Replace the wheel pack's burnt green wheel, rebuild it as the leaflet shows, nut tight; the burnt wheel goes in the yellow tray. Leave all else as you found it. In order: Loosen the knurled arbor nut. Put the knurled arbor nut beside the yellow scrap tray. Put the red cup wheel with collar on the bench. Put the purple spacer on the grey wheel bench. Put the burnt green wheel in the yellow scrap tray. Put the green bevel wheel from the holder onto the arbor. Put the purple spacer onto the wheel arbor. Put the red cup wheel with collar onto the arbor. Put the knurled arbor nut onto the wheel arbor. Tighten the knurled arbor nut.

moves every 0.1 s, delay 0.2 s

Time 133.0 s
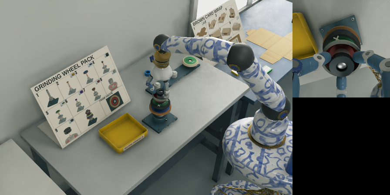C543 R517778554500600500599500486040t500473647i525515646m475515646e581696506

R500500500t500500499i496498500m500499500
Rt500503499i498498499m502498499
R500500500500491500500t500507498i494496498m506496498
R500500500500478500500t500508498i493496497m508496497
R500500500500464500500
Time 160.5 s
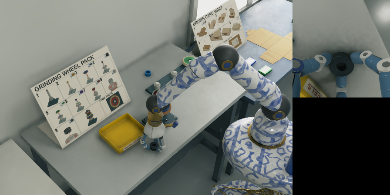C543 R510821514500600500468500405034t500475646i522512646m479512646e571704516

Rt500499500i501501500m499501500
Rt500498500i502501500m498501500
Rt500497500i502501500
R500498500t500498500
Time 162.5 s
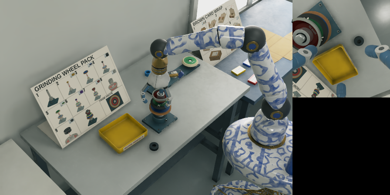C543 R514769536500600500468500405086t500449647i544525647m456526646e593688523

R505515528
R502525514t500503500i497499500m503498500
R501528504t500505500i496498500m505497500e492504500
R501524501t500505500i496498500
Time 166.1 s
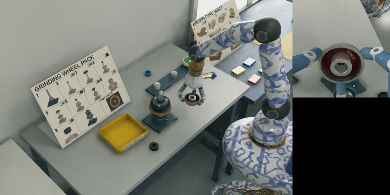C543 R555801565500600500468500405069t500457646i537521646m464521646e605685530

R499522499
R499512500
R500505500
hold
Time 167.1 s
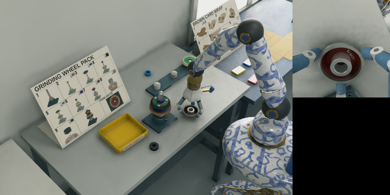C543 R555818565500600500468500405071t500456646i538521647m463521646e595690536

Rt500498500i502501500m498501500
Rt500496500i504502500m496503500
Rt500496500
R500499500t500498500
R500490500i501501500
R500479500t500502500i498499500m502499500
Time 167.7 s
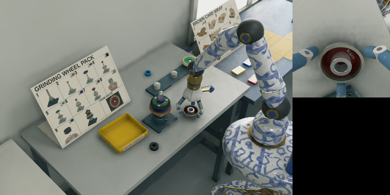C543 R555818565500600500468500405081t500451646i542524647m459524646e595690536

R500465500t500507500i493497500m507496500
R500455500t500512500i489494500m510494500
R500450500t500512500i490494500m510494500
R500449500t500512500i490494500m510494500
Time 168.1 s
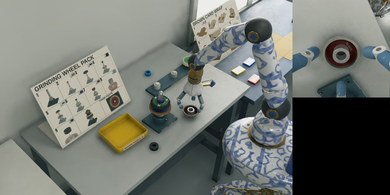C543 R555806565500600500468500405073t500455646i539522647m462522646e600687532

R497449500t500503499i496498499m504498499
R493449499t500501500i499500500m501500500
R483455496t500503500i497498500m503498500
R472462492t500506499i493496498m507496498
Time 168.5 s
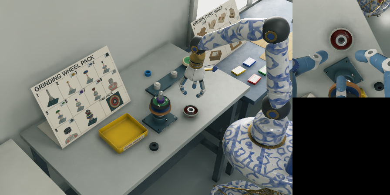C543 R554784565499600500468500405051t500467646i529517646m471517646e613682526

R461474489t500500501i499500500m500500501
R454485487t500501500i499499500m501499500
R450494486t500506498i493496498m507496498
R451499486t500502500i499499500m501499500
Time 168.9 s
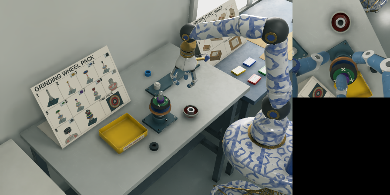C543 R541770561500600500468500405045t500469646i526515646m474515646e611682525

R457505487t500499501i501501501m499501501e466514502
R466511490
R479517494
R492521498
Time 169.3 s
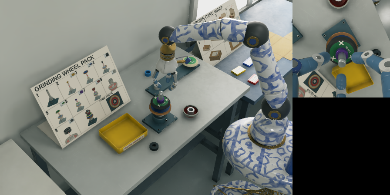C543 R521770555501600500468500405041t500471646i525514646m475514646e596687527

R499516500
hold
hold
hold
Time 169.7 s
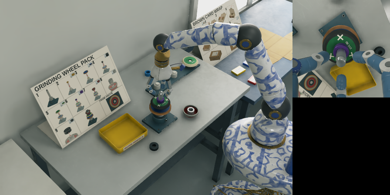C543 R517777554500600500468500405044t500470647i526515647m474515647e591690528

R500508500
R500516500
R499520500
R500520500t500503500i498498500m502498500
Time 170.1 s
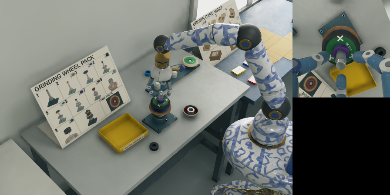C543 R518780554500600500468500405044t500470647i526515647m474515647e590691528

R501517500t500506500i496497500m504497500
R500512500i496497500m504497500
R500507500t500506500i496498500m504498500
Rt500506500i495498500m504498500
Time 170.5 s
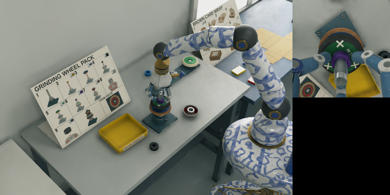C543 R518788554500600500468500405037t500474647i523513647m477513647e588692529

Rt500500499i495498500m504498500
Rt500499499i500500499m504497500
Rt500506498i496497498m504498498
Rt500512496i490494495m509495495
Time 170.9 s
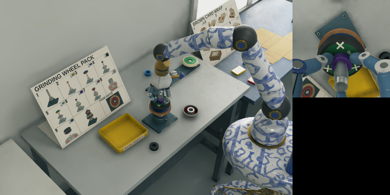C543 R518789555500600500468500405031t500476647i520512647m480512647e587692529

Rt500513496i487493495m511494495
Rm511494495
Ri488492495
hold
R500498500
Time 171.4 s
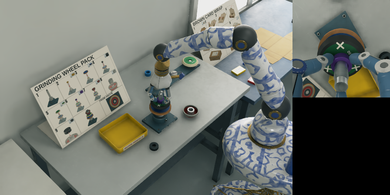C543 R518789555500600500468500405029t500478647i520512646m481511646e587692529

R500490500
R500482500
R500477500
R500476500
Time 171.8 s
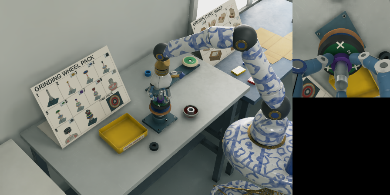C543 R518787555500600500468500405029t500478647i520512647m481511646e588692529

R500476500
R501476501i487492494m511492495
R504476507t500511496
R509478515i488492494m510492495
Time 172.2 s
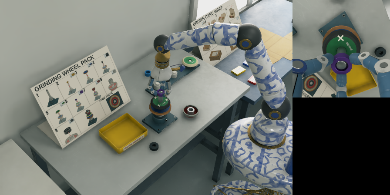C543 R518777555500600500468500405029t500478647i520512647m481511646e591690528

R517486527
R524495538
R528503544
R528509545
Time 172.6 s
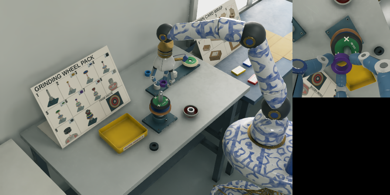C543 R522768561500600500468500405029t500478647i520512647m481511646e595688529

R525519541
R522529536
R517540526t500512495i487491494m512492494
R511547517t500513495i486490493m514491493
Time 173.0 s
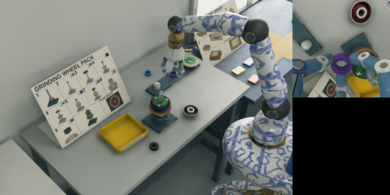C543 R533773580500600500468500405029t500478647i519512646m481511646e598688535

R505551508t500515494i484489492m516491492
R502552503
R501553500e480515510
R500552499t500514494i484489491m515490492
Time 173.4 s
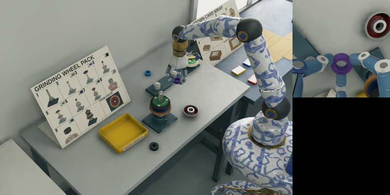C543 R539792588500600499468499405028t500478647i519512646m481511646e594692541

R500544499
R500533499
R500522499
R500513500
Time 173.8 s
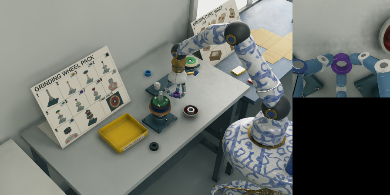C543 R539814588500600500468500405028t500478647i519512646m481511646e586699546

R500505500t500512495i487490493m513491493
Rt500510496i489491495m510493495
hold
hold
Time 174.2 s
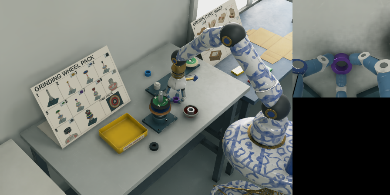C543 R539821588500600500468500405028t500478647i519512646m481511646e583702548

Rt500505498i494496497m505496497
R500499500t500501500i499500500m500499500
Rt500499500i501500500m499500500
Rt500499500i501501500m499501500
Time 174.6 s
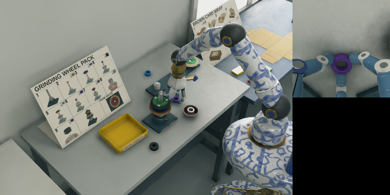C543 R539821588500600500468500405029t500478647i520512647m481511646e583702548

Rt500498500i502501500m499501500
Rt500498500i502501500m498501500
Rt500496500i503502500m496502500
Rt500497499i502501499m497502500
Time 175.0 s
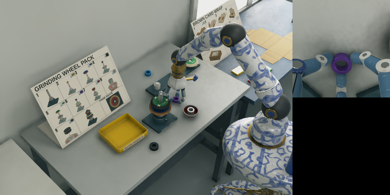C543 R539820588500600500468500405033t500476647i522513647m479512647e583702548

R500498500m498501500
R500487500
R500474500t500498500i502501500m498501500
R500460500t500492500i507504500m493504500
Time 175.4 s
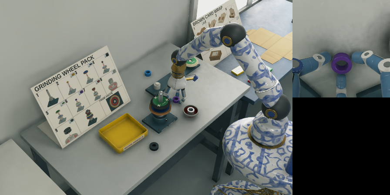C543 R539820588500600500468500405040t500472647i524514646m476514647e583702548

R500451500t500487500i511506500m488507500
R501447500t500483500i515508500m485509500
R500446500t500483500i516509500m484509500
R498446497t500482500i517509500m484509500
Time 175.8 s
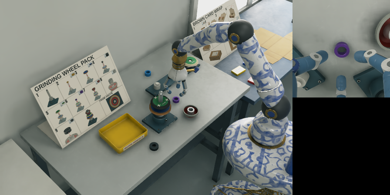C543 R539804588500600500468500405053t500465647i530517646m470517647e590695544

R495448493t500487500i512507500m488507500
R489454483
R482462472i503502500
R476475462
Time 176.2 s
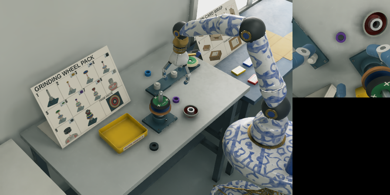C543 R538781587499600501468500405095t500444647i548527647m452528647e597689538

R473487457
R472495455
R472500455
R476507463
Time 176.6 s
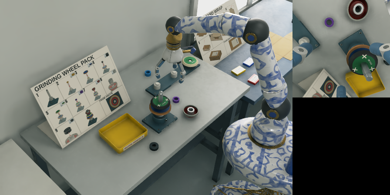C543 R528769572500600501468501405101t500441647i551529647m449529647e598688532

R483515473e487504492
R491524485
R497532494
R500535500
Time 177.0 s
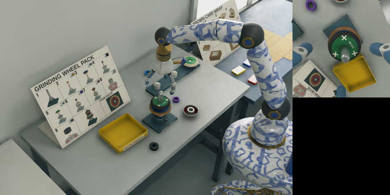C543 R518772556500600500468501405101t500441647i551529647m449529647e592689528

R500534501
R501531500
R501526500
R501515500
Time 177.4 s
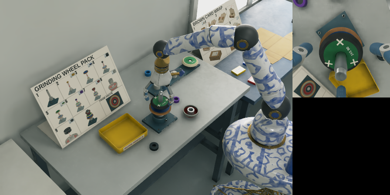C543 R517787554500600500468500405102t500441647i551529647m449529647e588692529

R500504500
hold
hold
Rt500505500i498499500m502499500
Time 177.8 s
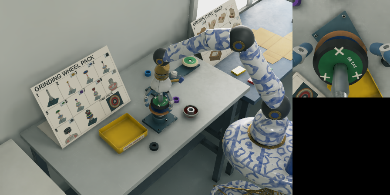C543 R518794554500600500468500405102t500441647i551529647m449529647e586693530

Rt500507500i496498500m504498500
hold
Rt500502500i496497500m504498500
Rt500496500i496497500m504498500
Ri496497500m504498500
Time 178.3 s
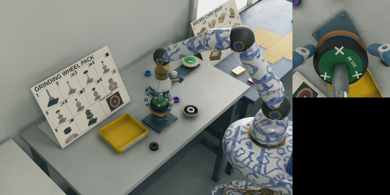C543 R517794554500600500468500405094t500447647i548528647m452528647e586693530

Ri495498500m504497500
Ri495498500m504497500
Rt500501500i499500500m500499500
Rt500505500i495497500m505498500
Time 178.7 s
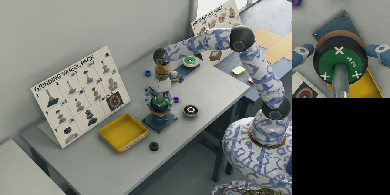C543 R517794554500600500468500405090t500443647i545525647m456526647e586693530

Rt500509500i490495499m510495499
Rt500511499i486492498m514492498
hold
hold
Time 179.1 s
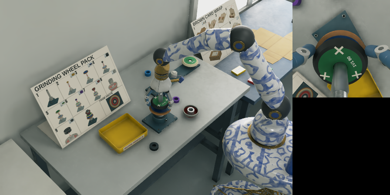C543 R517794554500600500468500405086t500447647i543525647m457525647e586693530

Rm513493498
Ri486493498
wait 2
R500492501
R500485501
R500482500
R500482500
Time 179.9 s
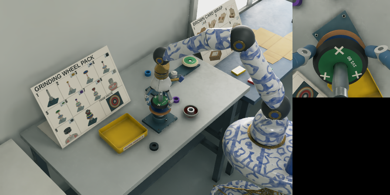C543 R517792554500600500468500405085t500448646i543525647m457525647e586693530

R500482501
R500482501
R500482500
R500483500
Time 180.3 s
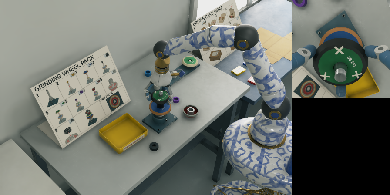C543 R517784554500600500468500405085t500448646i543525647m457525647e589691529

R500482501
R500482500
R498479499
R495479497
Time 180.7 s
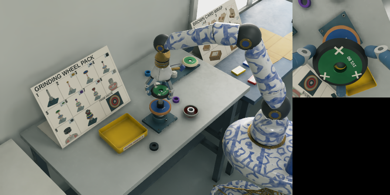C543 R517777555500600500468500405085t500448646i543525646m457524647e591690528

R483484492
R470490485
R459495480
R455499479
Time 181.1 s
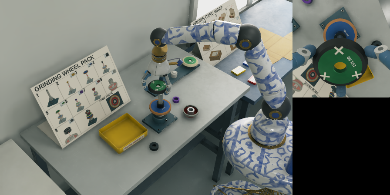C543 R512769552500600500468500405085t500447646i543525646m457524647e590691528

R454505478
R454510478
R456517479
R460525481m514494498
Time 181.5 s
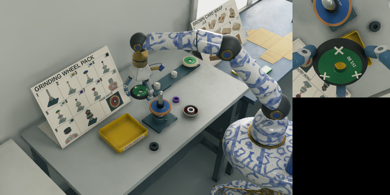C543 R493770543501600500468501405085t500447646i543525646m457524647e575701527

R467535485
R475542488
R483547493
R489548496
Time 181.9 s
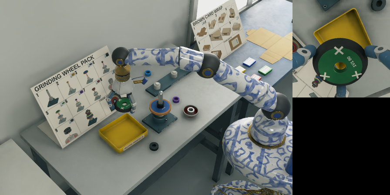C543 R477782535501600500468501405085t500448646i543524646m457525647e559720525

R495540498
R499529500
R501515501
hold
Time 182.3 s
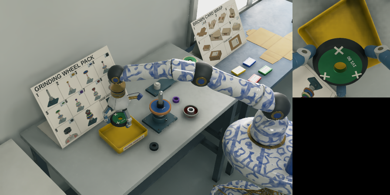C543 R473801534501600500468501405085t500448646i543524646m458525647e553729524

hold
hold
R500511500
R501523500
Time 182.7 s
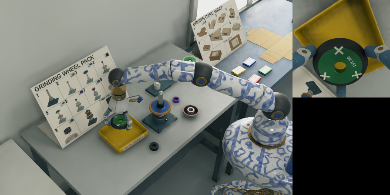C543 R473803534500600500468500405085t500448646i543524646m458525647e553730524

R501530501
R501530501
R501523500
R500515500
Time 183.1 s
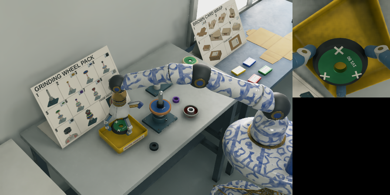C543 R473814534500600500468500405085t500448646i543524646m458525647e552732525

R500506500
hold
hold
R500500500t500506500i489495499m510495499
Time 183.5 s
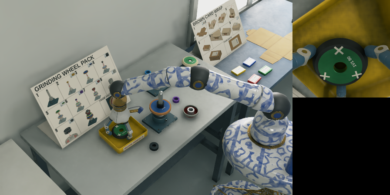C543 R473819534500600500468500405085t500448646i543524646m458525647e551735525

Rt500502500i496498500m503498500
Rt500499500i501500500m499500500
Rt500499500i501501500m499501500
Rt500498500i502501500m499501500
Rt500497500i503502500m497502500
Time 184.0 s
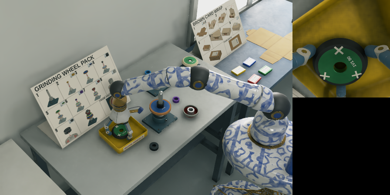C543 R473820534500600500468500405087t500447646i544525647m456525647e551735525

Rt500497500i505503500m495503500
hold
hold
hold
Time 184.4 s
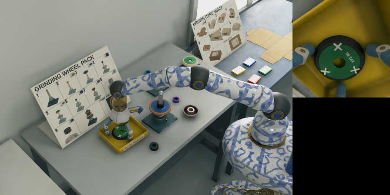C543 R473819534500600500468500405093t500444646i547527647m454527647e551735525

hold
hold
R500486500t500498500i502502500m497502500
R500472500
R501458500
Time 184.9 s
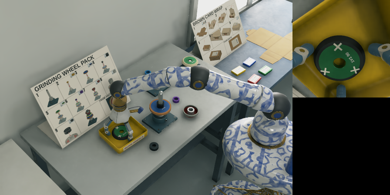C543 R473819534500600500468500405097t500443647i549528647m451528647e551735525

R501451501
R503446503
R506446505
R512448510
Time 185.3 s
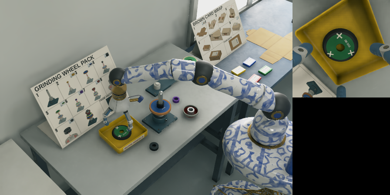C543 R473800534499600500468500405102t500441647i551530647m449530647e554729525

R518451516e515475503
R526458523
R533466528
R537476533
